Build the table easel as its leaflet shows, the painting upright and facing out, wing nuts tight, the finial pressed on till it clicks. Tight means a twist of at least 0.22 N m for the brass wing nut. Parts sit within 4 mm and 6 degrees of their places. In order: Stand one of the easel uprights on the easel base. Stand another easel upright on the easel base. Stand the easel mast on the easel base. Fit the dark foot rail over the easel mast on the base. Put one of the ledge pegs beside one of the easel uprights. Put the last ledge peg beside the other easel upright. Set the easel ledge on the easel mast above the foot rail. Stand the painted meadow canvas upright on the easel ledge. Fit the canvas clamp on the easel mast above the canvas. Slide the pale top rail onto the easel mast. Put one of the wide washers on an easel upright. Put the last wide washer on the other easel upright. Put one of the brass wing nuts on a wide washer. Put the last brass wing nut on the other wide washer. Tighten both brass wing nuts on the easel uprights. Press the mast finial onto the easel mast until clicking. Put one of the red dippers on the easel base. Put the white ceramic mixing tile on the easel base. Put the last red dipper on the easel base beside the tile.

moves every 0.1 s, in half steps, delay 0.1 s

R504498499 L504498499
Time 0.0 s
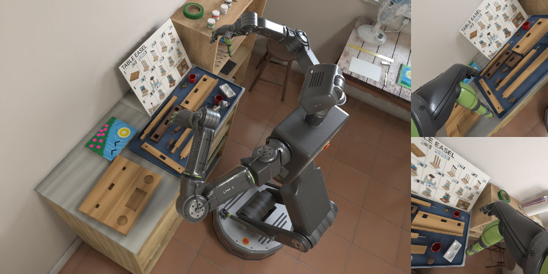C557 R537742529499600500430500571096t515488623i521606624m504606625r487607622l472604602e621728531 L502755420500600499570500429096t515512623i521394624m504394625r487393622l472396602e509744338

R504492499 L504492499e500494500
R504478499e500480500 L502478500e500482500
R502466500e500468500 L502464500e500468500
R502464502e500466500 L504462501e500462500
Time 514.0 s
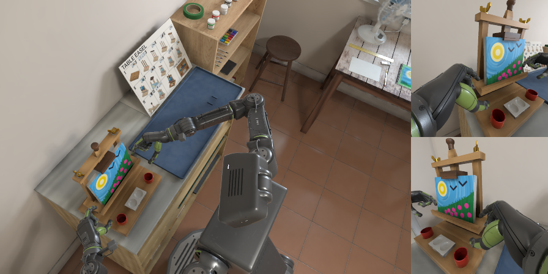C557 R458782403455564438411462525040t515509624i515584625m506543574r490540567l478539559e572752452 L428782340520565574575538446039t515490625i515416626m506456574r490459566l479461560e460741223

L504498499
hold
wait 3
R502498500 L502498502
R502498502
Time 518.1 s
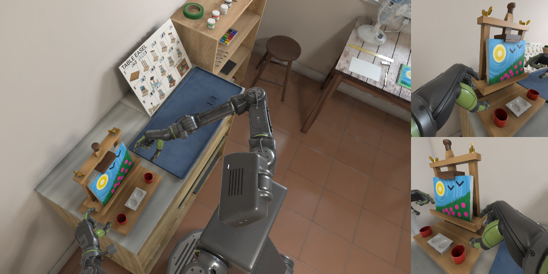C557 R461782407455564438411462525040t515509624i515584625m506543574r490540567l478539559e573741454 L426782335519565574575539447040t515491625i516415625m506456574r490459566l479461560e463741220

R509500511 L496498486
hold
R502498500
L502498500
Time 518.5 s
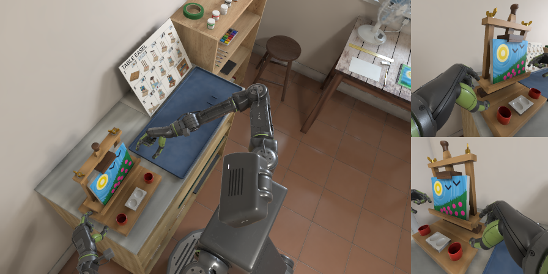C557 R462782409455564438411462525040t515509624i515585626m506543574r490540567l478539559e573739454 L425782334519565574575539447040t515491625i515415625m506456574r490459566l479461560e464740219

hold
R502496500500502498500 L502496500500498500500
R503484504499506492500 L499488504502492498500
R505470509498510486500 L493478509501486496500
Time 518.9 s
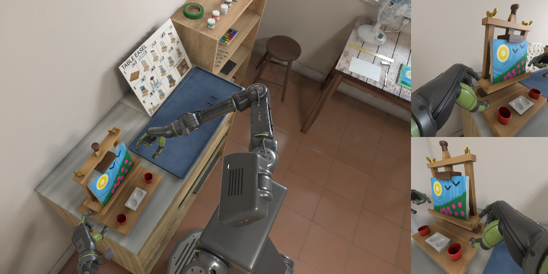C557 R462781409455565439411464527040t515509624i515585626m506543574r490540567l478539559e574738454 L425781334517564575577539449040t515491625i515415625m506456574r490459566l479461560e464740219

R508462511496512484500 L491470509501486494500
R508462513496512482500 L491462507499486492500
R508464513496510482500 L494462501495486493500
R510468513494508485500e501476496 L501466492493492495500e505472495
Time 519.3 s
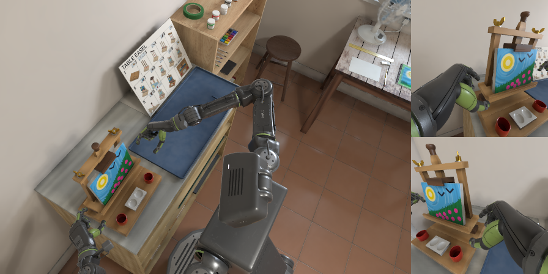C557 R463773413459569440410477536040t515509624i515585626m506543574r490540567l478539559e576729454 L423774335512564576584534457040t515491625i515415625m506456574r490459566l479461560e463735220

R511472511494508485500e507474495 L506468487493498493500e511476492
R511474511494506485500e510476497 L508468485493502493500
R514474512494504485500 L512470482493502493500
R518474516494504485500 L521474479493504491500
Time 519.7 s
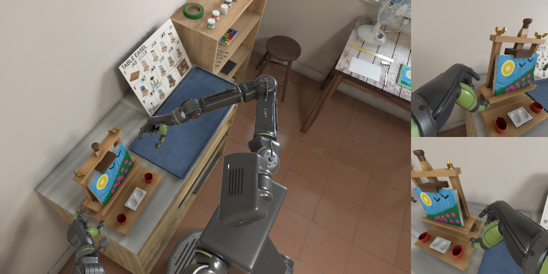C557 R466768415464570439409490541040t515509624i515585626m506543574r490540567l478539559e578725453 L424768332516567572586527456040t515491625i515415625m506456574r490459566l479461560e466730217

R520476515494504485500 L528478480493508491500
R518482512494502489500 L526484486497508492500
R513486508497500492500 L519490491499506496500
hold
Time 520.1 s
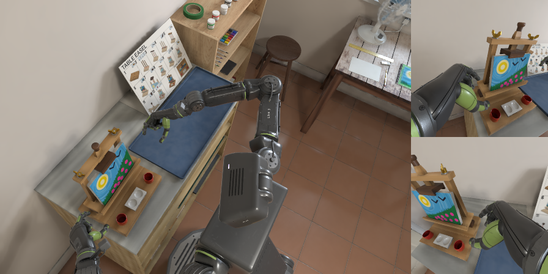C557 R469764418469571436410500543040t515509624i515585626m506543574r490540567l478539559e581725453 L430765329523568569585521451040t515491625i515415625m506456574r490459566l479461560e470732214

hold
L502498500
hold
hold
hold
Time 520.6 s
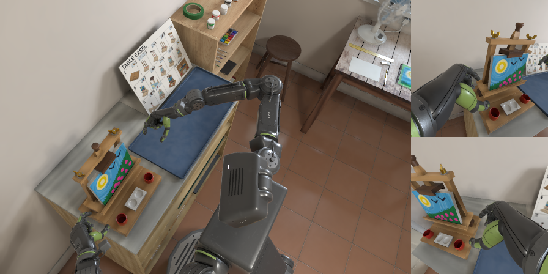C557 R469764418470571436410500543040t515509624i515585626m506543574r490540567l478539559e581725453 L430764329524568569584521451040t515491625i515415625m506456574r490459566l479461560e470732214

hold
hold
hold
hold
R504498499
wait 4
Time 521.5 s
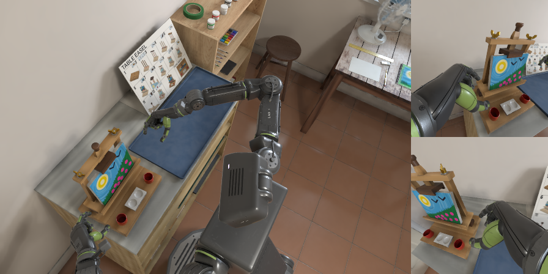C557 R470764418470571436410500543040t515509624i515585626m506543574r490540567l478539559e581725453 L430764329524568569584521451040t515491625i515415625m506456574r490459566l479461560e470732214

hold
hold
hold
hold
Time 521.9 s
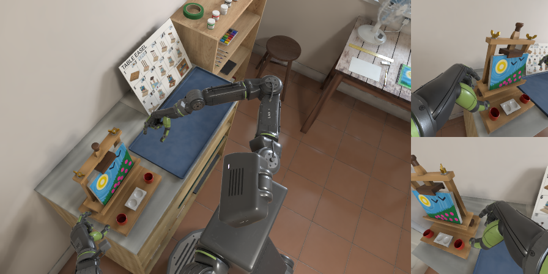C557 R470764418470571436410500543040t515509624i515585626m506543574r490540567l478539559e581725453 L430764329524568569584521451040t515491625i515415625m506456574r490459566l479461560e470732214

done
